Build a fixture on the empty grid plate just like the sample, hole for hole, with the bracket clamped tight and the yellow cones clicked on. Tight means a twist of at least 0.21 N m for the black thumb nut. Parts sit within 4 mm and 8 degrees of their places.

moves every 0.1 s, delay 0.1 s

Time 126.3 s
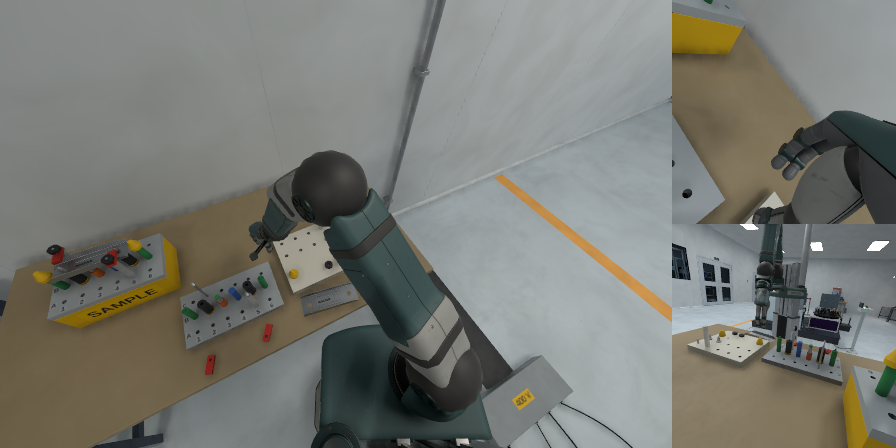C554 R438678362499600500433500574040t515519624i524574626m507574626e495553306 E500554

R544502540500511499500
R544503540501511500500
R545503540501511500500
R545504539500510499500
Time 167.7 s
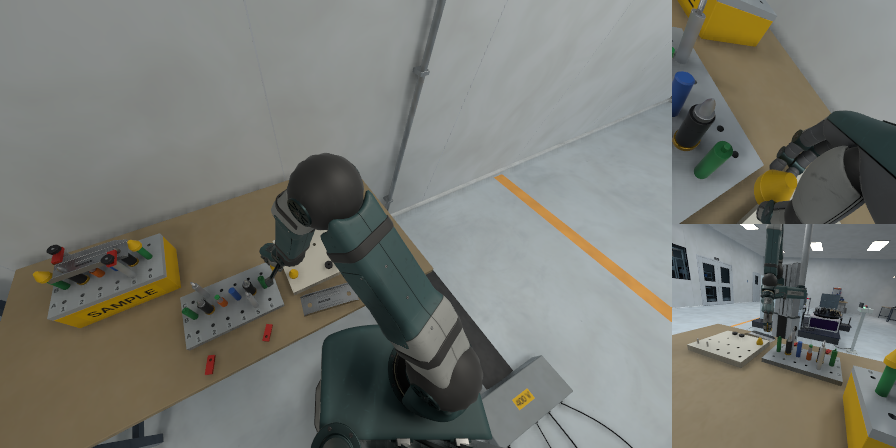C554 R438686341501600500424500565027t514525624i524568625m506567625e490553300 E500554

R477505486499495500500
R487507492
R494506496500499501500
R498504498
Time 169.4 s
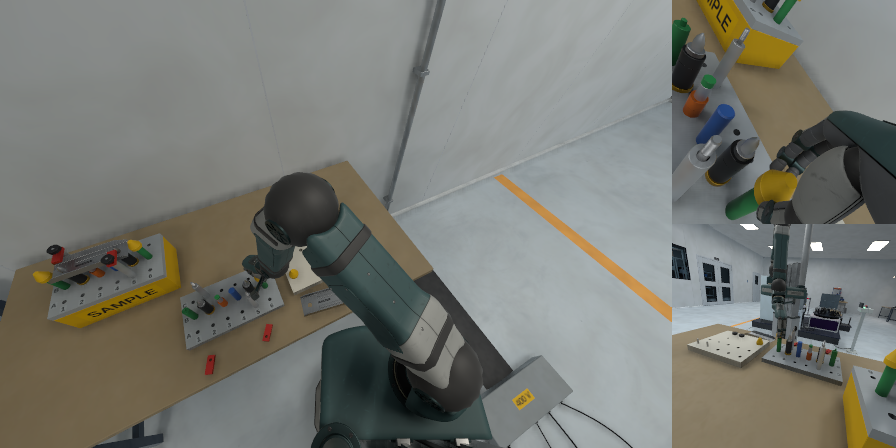C554 R429692336498600501420498560027t514525624i524568625m506567625e484559300 E500554

R500507500
R500506500
R501508500
R501510500
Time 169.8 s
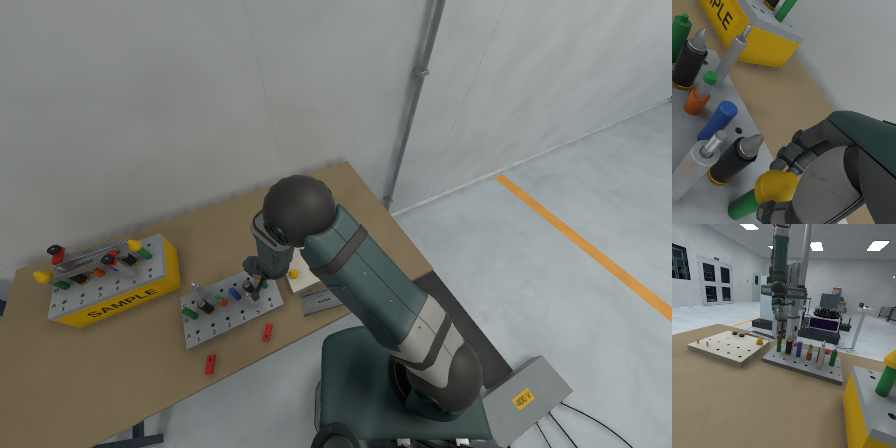C554 R429693336498600502420497560027t514525624i524567625m506567625e483560301 E500554

hold
Rt504531488i498486496
R501508499
hold
R501507499t503524493i499490497m500489496
R501504500t501508498i499496499m500496499
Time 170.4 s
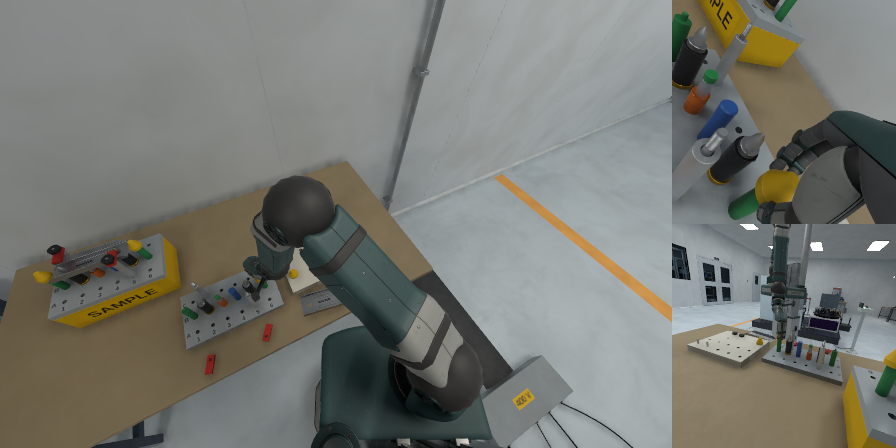C554 R429694336498600502420497560027t514525624i524567625m506567624e482561301 E500554

R500501500t500499500i500501500m500501500
R500500500t500497500i500503500m500503500
Rt500496500i500505500m500505500
Rt500491500i500511500m500511500
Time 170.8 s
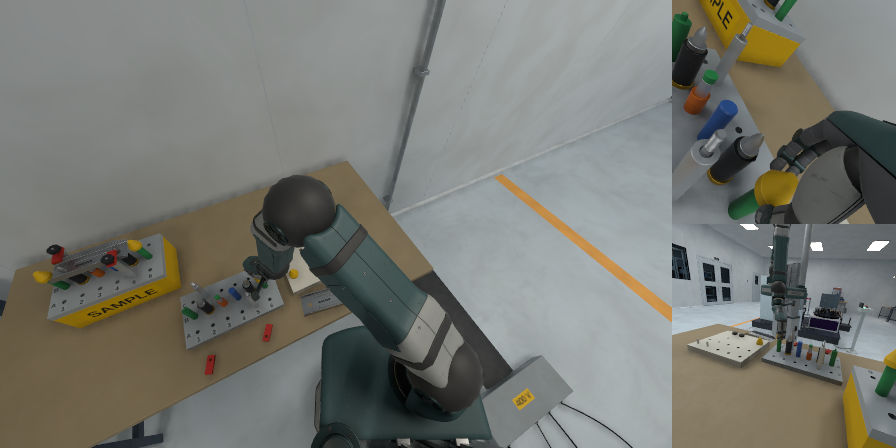C554 R429694336498600501420498560034t514521624i524570625m506570625e483560301 E500554

R500499500i500508501
R500490500t501496501m500505501
R501481500
R505476501
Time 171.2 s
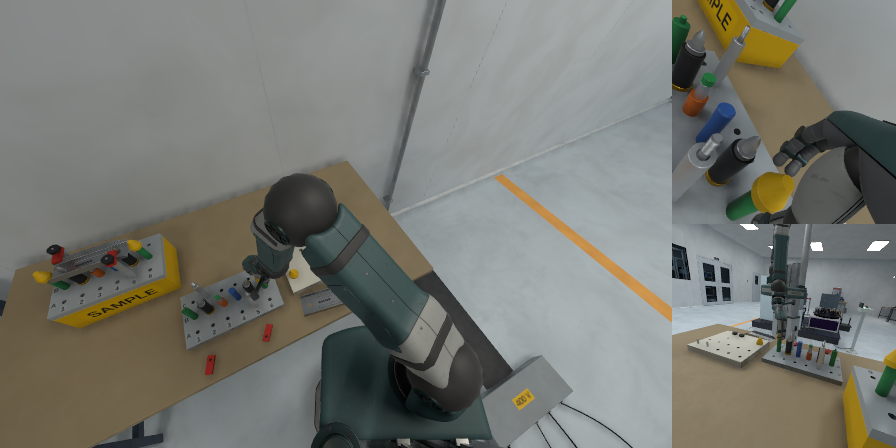C554 R429690336498600501420498560049t515515624i524579626m506579626e485557299 E500554

R510478503500502499500
R520489508499504499500
R530502513499507499500
R536515516500508500500
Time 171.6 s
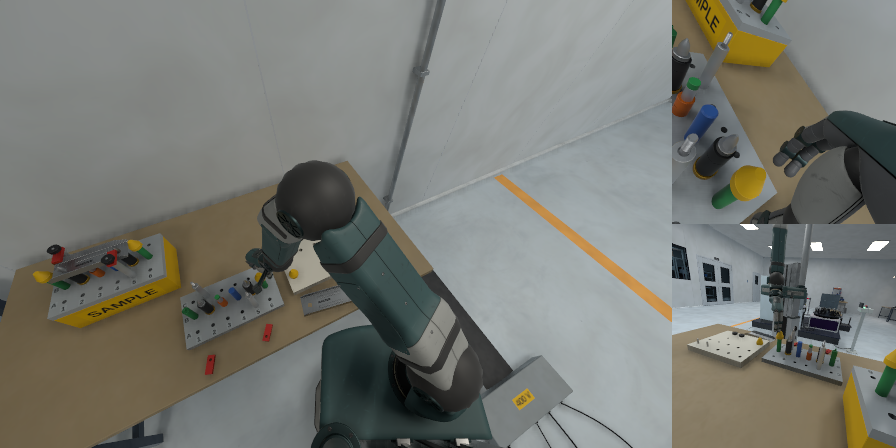C554 R437685339499600501423499564049t515515625i524578626m506578626e490552300 E500554

R539523517500508500500
R537526515499508499500
R532524513499507499500
R522520510500505499500
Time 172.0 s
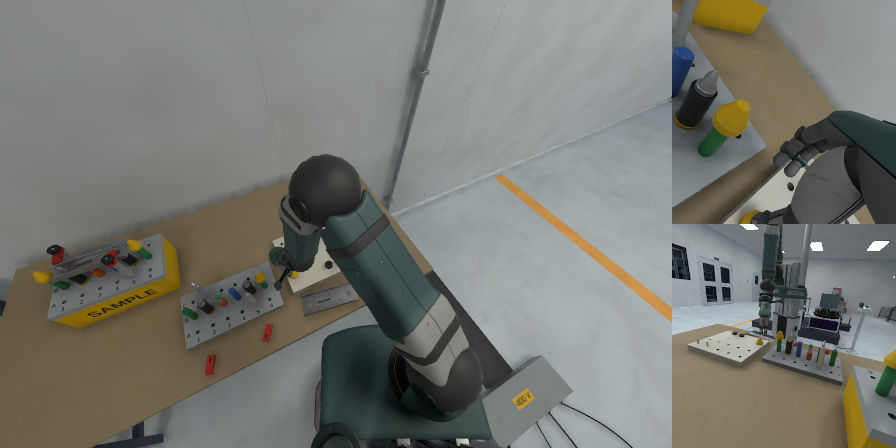C554 R452695345500600500431500573049t515515625i524578626m506578626e492558308 E500554

R513515506
R506509503500501500500
R503506502
hold
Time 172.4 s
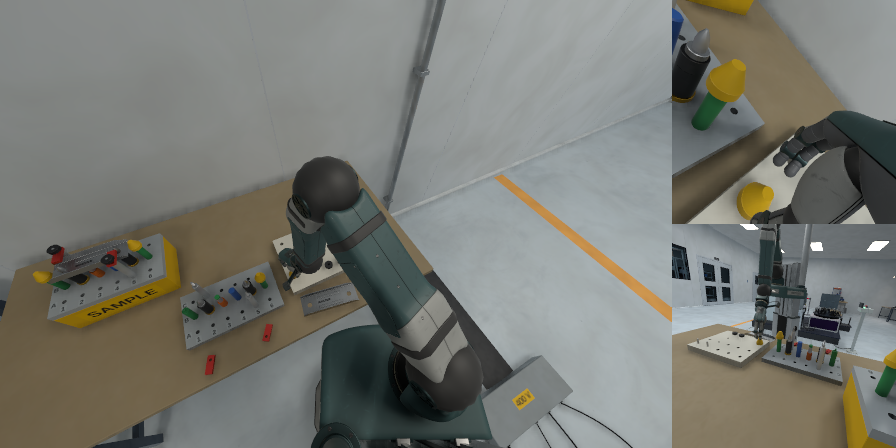C554 R455700346500600500433500574049t515515625i524578626m506578626e492561312 E500554

R501501500500500500500
hold
hold
R500508500
R500517500
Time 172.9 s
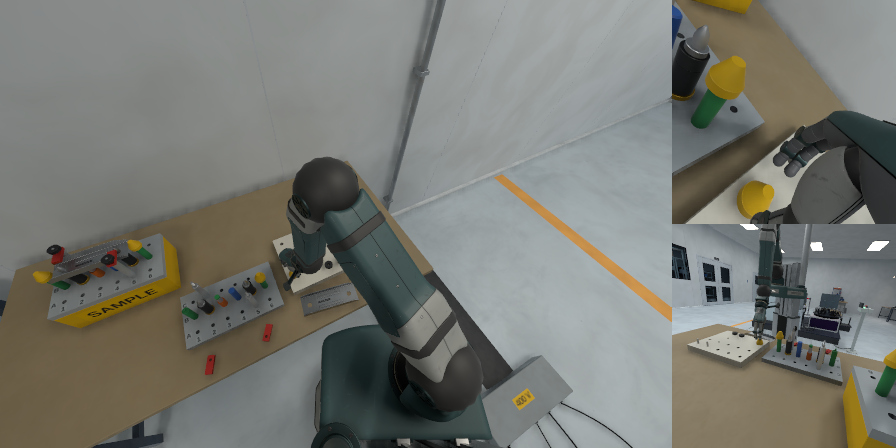C554 R455701346500600500433500574049t515515625i524578626m506578626e491563312 E500554

R500521501
R500519501
R501511500
hold
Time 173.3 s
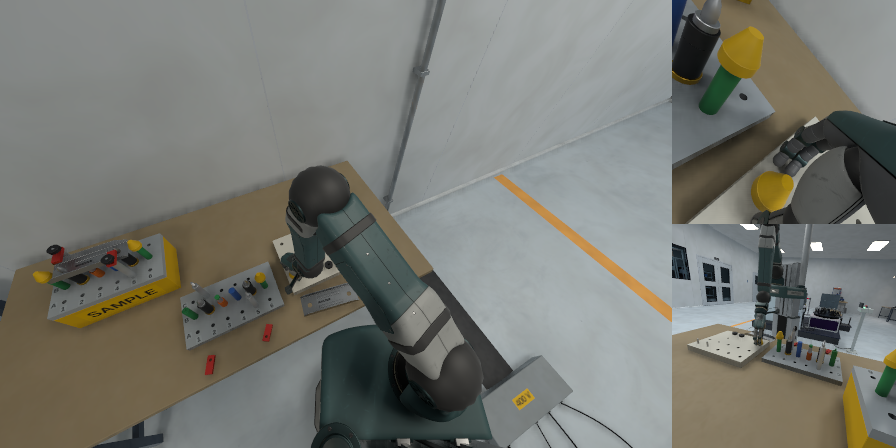C554 R456708346500600500433500574049t515515625i524578626m506578626e489569315 E500554

R500500500
hold
Rt500507500i500494500m500494500
hold
Rt500506500i500494500m500494500
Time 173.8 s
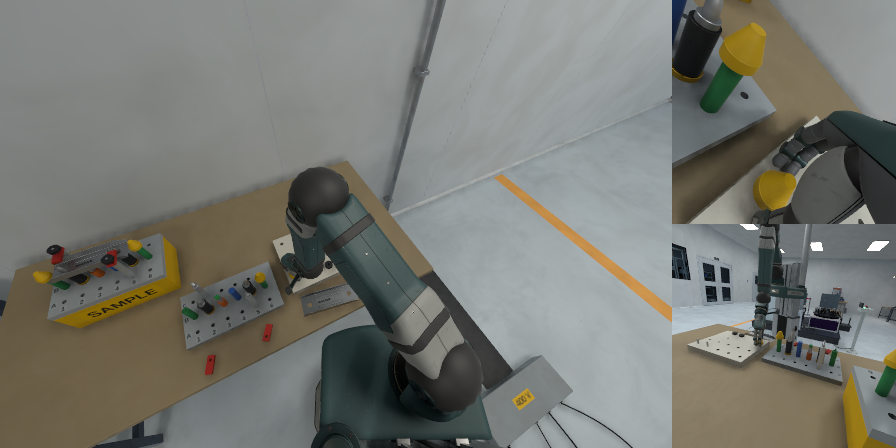C554 R455709346500600500433500574039t515520625i524574626m506574626e489569315 E500554

Rt500505500i500494500m500494500
Rt500505500i500494500m500494500
Rt500505500i500494500m500494500
Rt500506498i499497499m500497498
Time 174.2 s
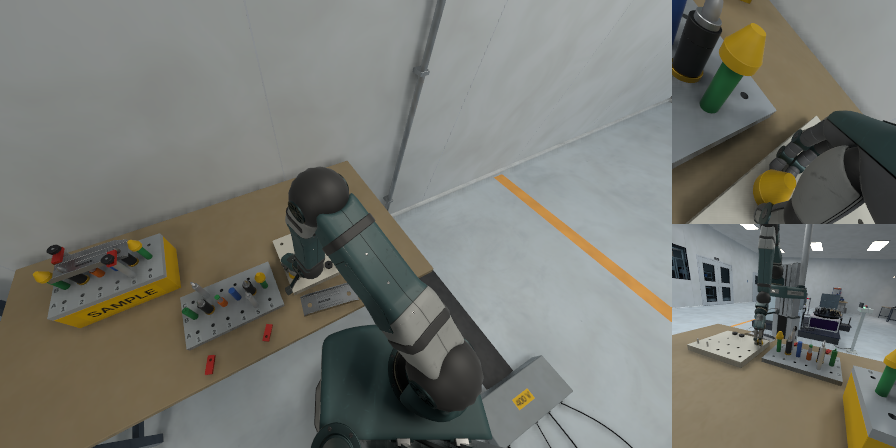C554 R455708346500600500433500574031t515523625i524568626m506568626e489569315 E500554

Rt501519495i498492498m500492497
Rt503530490i498487496m500487494
Rt503533488i498484495m499485494
R500498500i498483494m499483493
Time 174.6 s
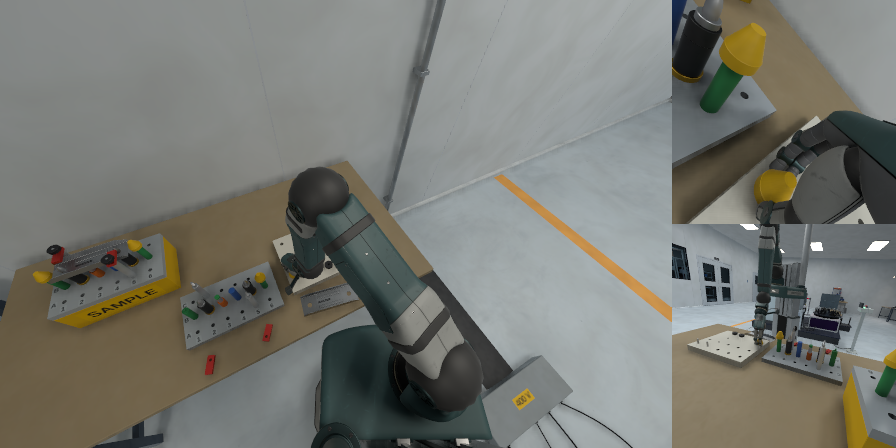C554 R455709346500600500433500574027t515526624i524568625m506568625e489569315 E500554

R499492499
R497484498500499500500i497483495
R492476496500498500500t504532488i497484495m500484494
R485470493500496500500
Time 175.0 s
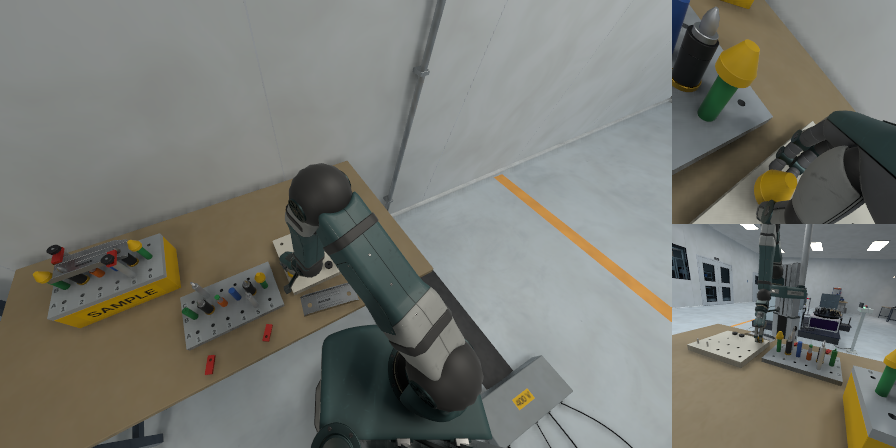C554 R454702346500600500432500573027t515526624i524567625m506567625e490564312 E500554

R476465489500494500500
R470462486500493500500
R467460484500493500500
R465462483500492500500
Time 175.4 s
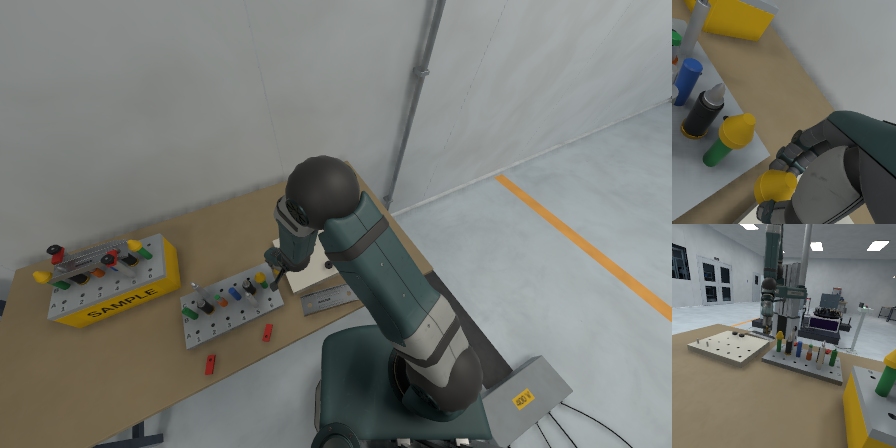C554 R442687340500600500425500567027t515526624i524567625m506568625e492553302 E500554

R460472481500491500500
R455484478499491500500
R451492477499491500500
R449495476500490500500
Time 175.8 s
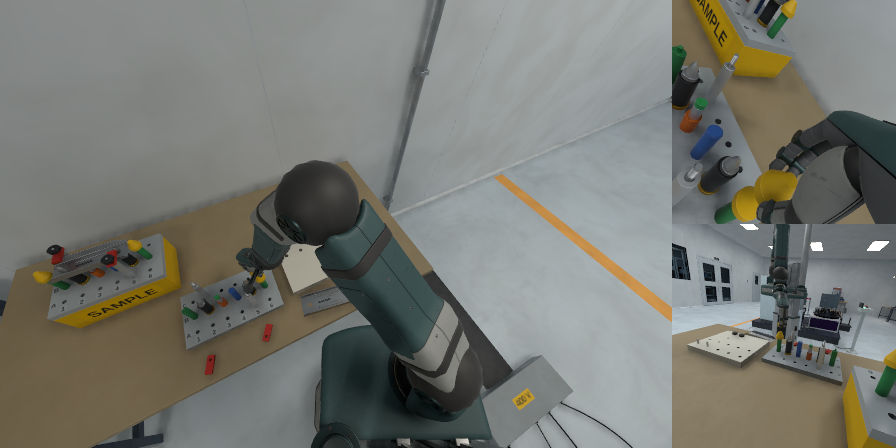C554 R424678332500600500417500556027t515526624i524567625m506568625e488550294 E500554

R449496475500490501500
R449497474500491501500
R449498474500491501500
R448500475500492500500
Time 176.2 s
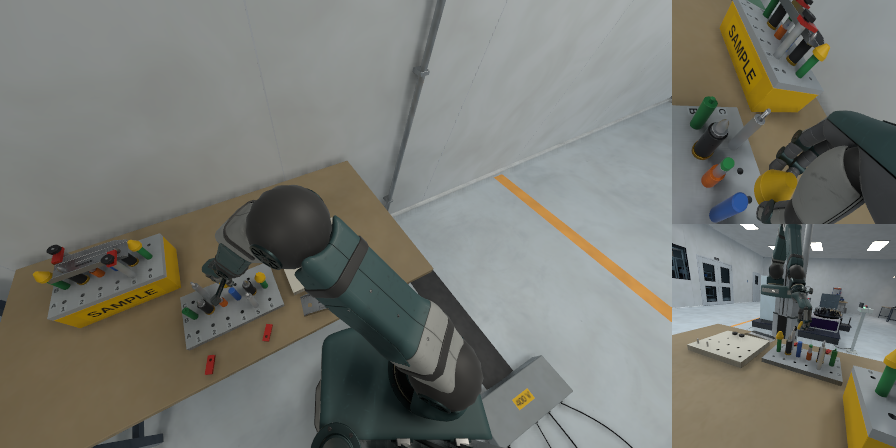C554 R403677322500600500410500544027t515526624i524567625m506568625e480556289 E500554

R449504475500492500500
R451509475500493501500
R455515477500494501500
R460519480500495501500
